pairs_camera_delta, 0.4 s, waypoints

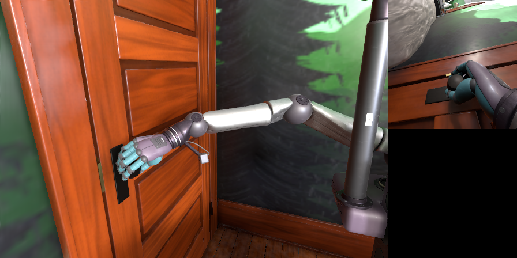R -175 124 589, -71 68 20, -38 -13 -92, 23, tips 15 26 123, 21 66 124, 4 62 123, -13 63 122, -27 65 109. Camera 1158, -3 -96 -27

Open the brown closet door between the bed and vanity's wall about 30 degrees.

position x=-2 y=-5 z=-9 rotation rx=-19.4 ry=-1.7 rz=+8.5 grip=-17 thumb thumb_x=+3 thumb_y=+32 thumb_z=-12 index index_x=-2 index_y=-20 index_z=-7 middle middle_x=+1 middle_y=-3 middle_z=-2 ring ring_x=+1 ring_y=-3 ring_z=-1 little little_x=+0 little_y=+0 little_z=+0
